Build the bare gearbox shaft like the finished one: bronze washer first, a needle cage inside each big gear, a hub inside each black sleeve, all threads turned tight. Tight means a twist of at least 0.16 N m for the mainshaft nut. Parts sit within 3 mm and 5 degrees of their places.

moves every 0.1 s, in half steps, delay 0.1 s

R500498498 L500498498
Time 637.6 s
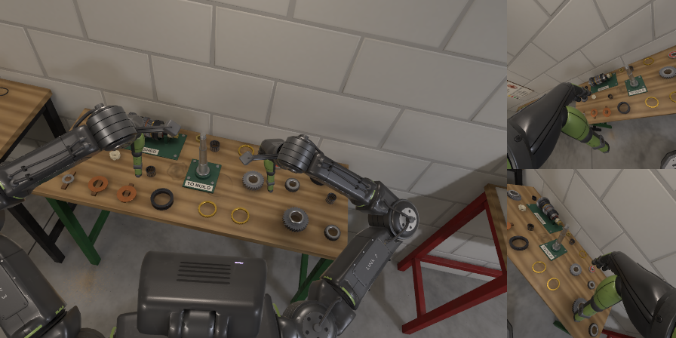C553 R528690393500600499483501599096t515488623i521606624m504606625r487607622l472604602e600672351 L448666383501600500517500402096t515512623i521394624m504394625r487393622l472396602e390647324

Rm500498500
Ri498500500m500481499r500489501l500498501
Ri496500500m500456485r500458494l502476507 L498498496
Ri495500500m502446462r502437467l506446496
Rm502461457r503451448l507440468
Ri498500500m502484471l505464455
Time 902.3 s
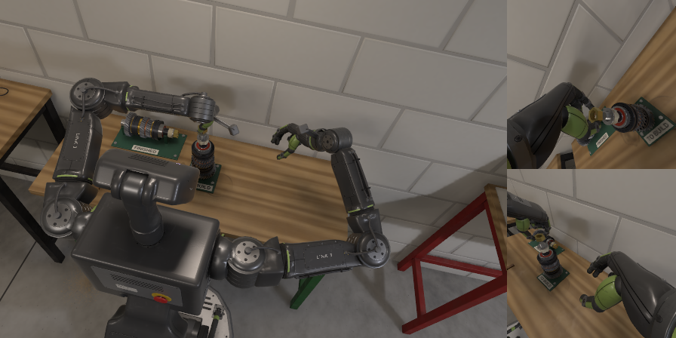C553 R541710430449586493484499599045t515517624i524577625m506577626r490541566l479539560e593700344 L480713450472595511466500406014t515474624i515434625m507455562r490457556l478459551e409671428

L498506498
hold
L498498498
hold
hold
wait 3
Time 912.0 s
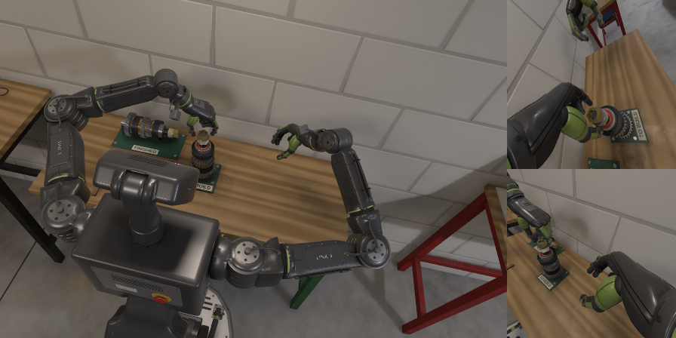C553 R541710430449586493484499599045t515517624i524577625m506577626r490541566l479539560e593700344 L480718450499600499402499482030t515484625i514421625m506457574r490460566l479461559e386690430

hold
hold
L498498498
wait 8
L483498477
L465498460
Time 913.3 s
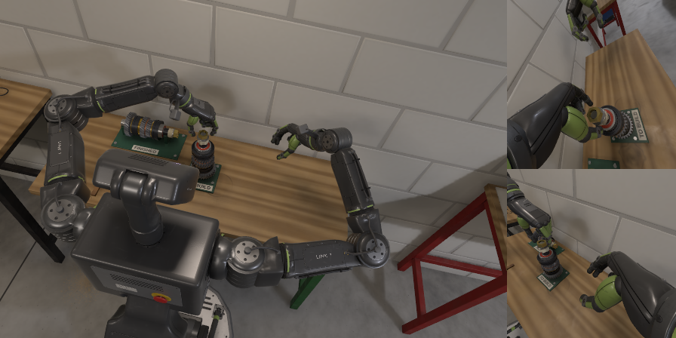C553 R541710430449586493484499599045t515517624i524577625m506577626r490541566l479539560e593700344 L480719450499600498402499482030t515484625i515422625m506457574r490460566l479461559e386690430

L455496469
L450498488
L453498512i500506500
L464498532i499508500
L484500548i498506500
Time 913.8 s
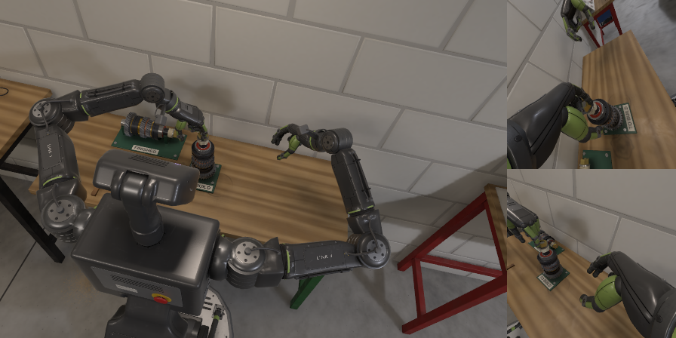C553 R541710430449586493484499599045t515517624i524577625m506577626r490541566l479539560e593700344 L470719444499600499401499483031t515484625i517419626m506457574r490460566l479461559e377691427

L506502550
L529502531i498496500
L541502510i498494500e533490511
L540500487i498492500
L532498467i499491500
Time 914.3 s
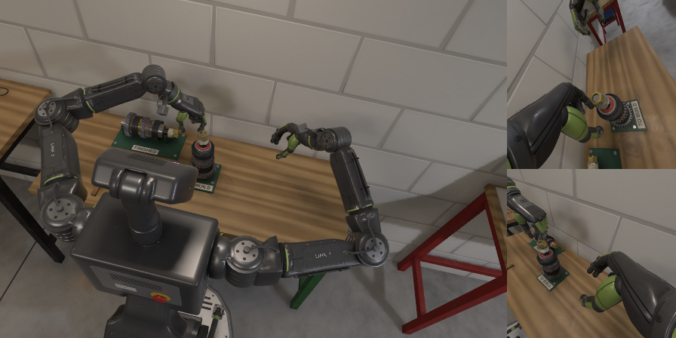C553 R541711431449586493484499599045t515517624i524577625m506577626r490541566l479539560e593700344 L471719453500600498402499482026t515484625i515430625m506457574r490460566l479461559e381691428

L514498452i500494500
L490498453
L469498470i502503501
L459498488i502506501
L457500511i501509500
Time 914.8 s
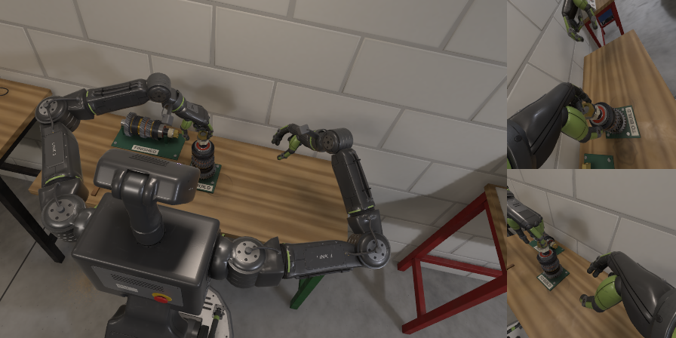C553 R542710430449586493484499599045t515517624i524577625m506577626r490541566l479539560e594700344 L474719445499600499402499482034t515484625i514414625m506457574r490460566l479461559e380690428

L463500530i500512500
L481500547i499511499
L503500554i497505499
L528504535i497498500
L541502512i497495501
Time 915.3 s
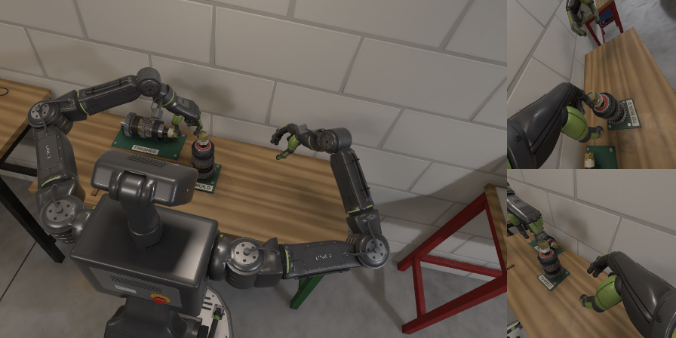C553 R541710430449586493484499599045t515517624i524577625m506577626r490541566l479539560e593700344 L468719450500600499401499483026t515484625i517430625m506457574r490460566l479461559e377692427

L540502487i497492501e531490510
L532500467i498491501
L514498452i499493500
L492498451i501500500
L469498468
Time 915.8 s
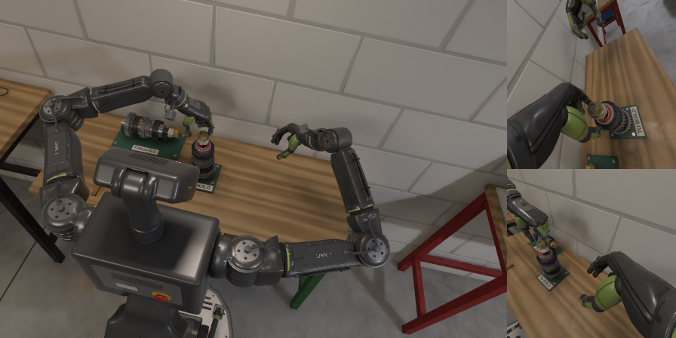C553 R541711431449586493484499599045t515517624i524577625m506577626r490541566l479539560e593700344 L476719450499600498402499482031t515484625i513419626m506457574r490460566l479461559e383690429

L456498487i502507500
L457500511i501510500
L461500527i501517500
L458500525i499524499
L458500523i497530499
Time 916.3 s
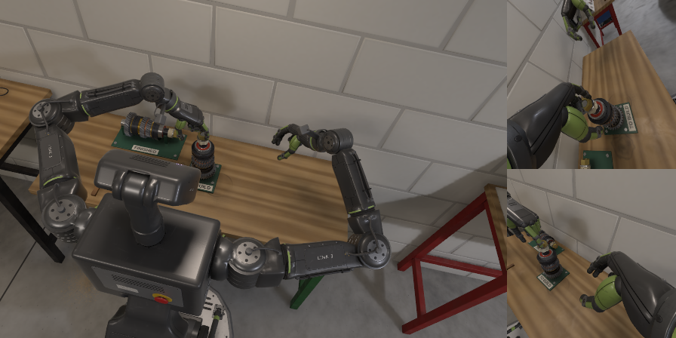C553 R542711430449586493484499599045t515517624i524577625m506577626r490541566l479539560e594700344 L471719445500600499401500484039t515484625i518404625m506457574r490460566l479461559e376692427

L472500543i495536498
L492500567i494543498e522496510
L518500568i492546496e542486516
L536500556i489547494
L538504525i489546492
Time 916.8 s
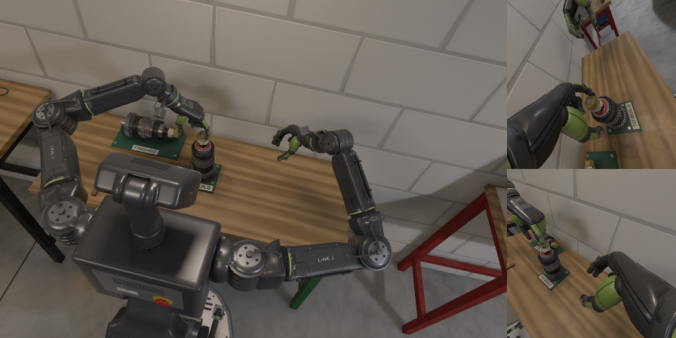C553 R541710429449586493484498599045t515517624i524577625m506577626r490541566l479539560e593700345 L472719450500600497401499488038t515484625i528407625m506457574r490460566l479461559e380692428

L533504481i499536491
L525496462i501512495
Li499502499
L513492465i497497501
Li496493502
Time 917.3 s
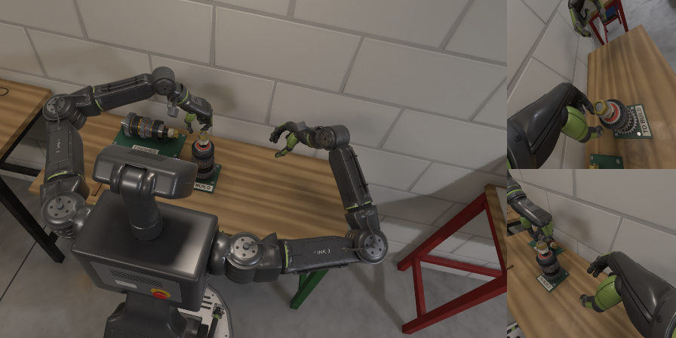C553 R540711432450586492484500599045t515517624i524577625m506577626r490541566l479539560e593700344 L477720455499600499402499481017t515484625i517446620m506457574r490460566l479461559e385690430

Li496491502
Li497496500
Li497498500
Li497497500
Li497496500
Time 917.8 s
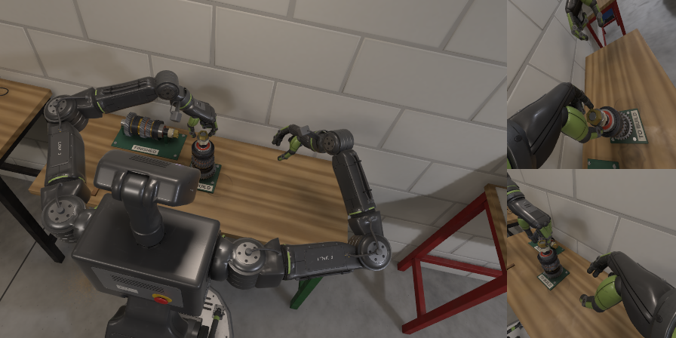C553 R542710429449586493484498599045t515517624i524577625m506577626r490541566l479539560e594700343 L480719449499600499402499482026t515484625i514430624m506456574r490460566l479461559e386690430

Li498496500
Li500496501
Li501497501
hold
hold
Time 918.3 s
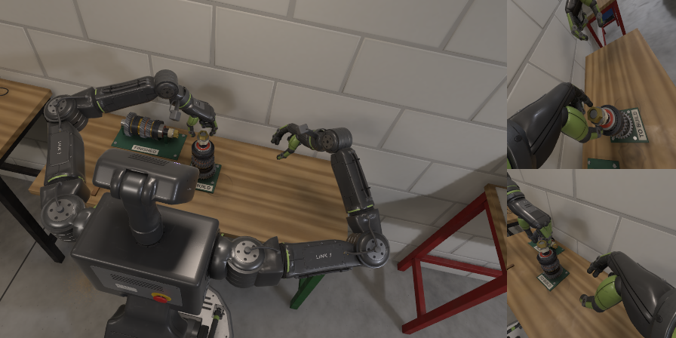C553 R541711430449586493484499599045t515517624i524577625m506577626r490541566l479539560e593700344 L480719450499600498402499482029t514484625i514424626m506456574r490460566l479461559e386690430

hold
hold
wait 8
L498498498500462500500
L498498498500424500500
L497498496502410500500
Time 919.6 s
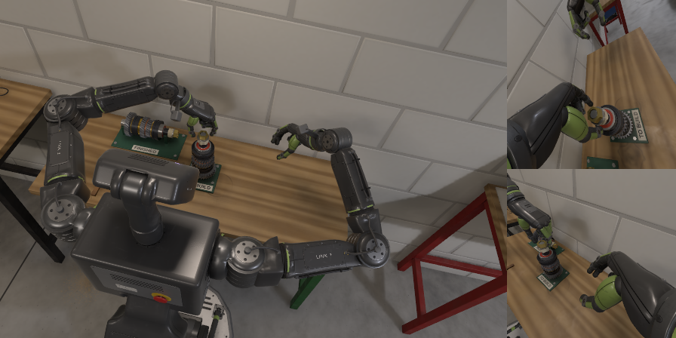C553 R541711430449586493484499599045t515517624i524577625m506577626r490541566l479539560e593700344 L480720450499600498404498472029t514484625i515423626m506456574r490460566l479461559e386689429

L498498498502410500500
L500498498502408500500e536452498
L498498498500408500500
L498496498500408500500
L498496500502414500500
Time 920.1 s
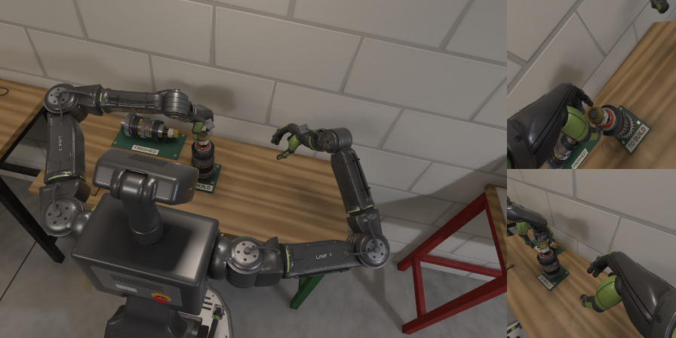C553 R541710430449586493484499599045t515517624i524577625m506577626r490541566l479539560e593700344 L480720450500600499449499414029t515484625i515423626m506456574r490460566l479461559e392678429

L498498500502446500500
L498498498500480500500
hold
hold
Lt500493500i500506500
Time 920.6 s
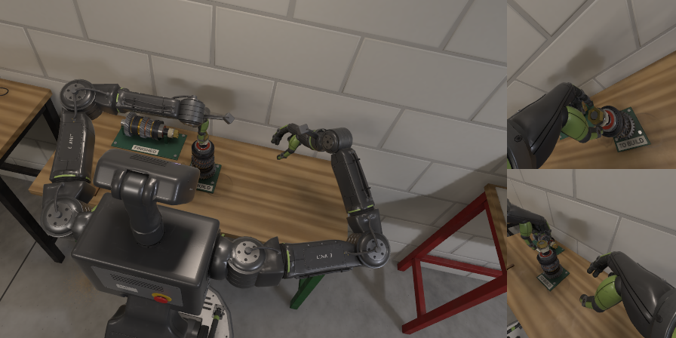C553 R541711430449586493484499599045t515517624i524577625m506577626r490541566l479539560e593700344 L480719450501600499496499400029t515484625i515423626m506456574r490460566l479461559e401674429

hold
Lt500494500i500507500
Lt500494500i500507500
Lt500494500i500507500
Lt500494500i500507500
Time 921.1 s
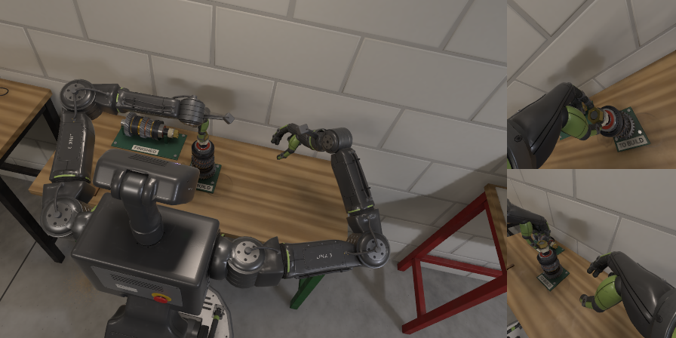C553 R541710430449586493484499599045t515517624i524577625m506577626r490541566l479539560e593700344 L480719450501600499495499400019t515477625i515430626m506457574r490460566l479461559e401674429

Lt501493498i501507498
Lt502481494i503519493m500500498r500499498l500500498
Lt503469488i505530487m500500497r500500497
Lt504465486i506533485m500500497r500500497l500500497
L498498498500506500500m500500497r500500497
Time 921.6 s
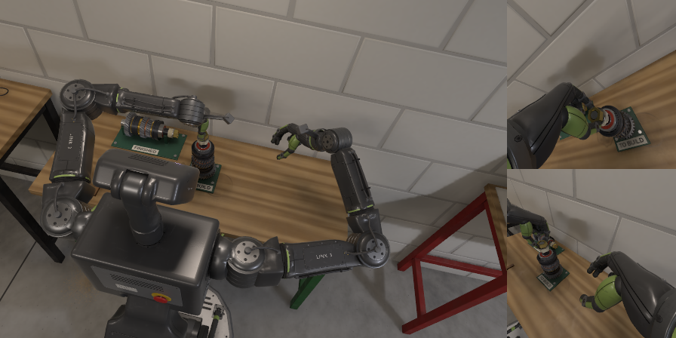C553 R541711430449586493484499599045t515517624i524577625m506577626r490541566l479539560e593700344 L480719450501600499495499400013t515473624i517435625m506456572r490460564l479461558e401674429

L498498498500536500500m500500497r500500497l501499498e469506498
L498498498500570498500m500500497r500500497l501499498
L498498498500588498500
L498498498500592500500m500500497r500499497l500500498
L497498496500590500500
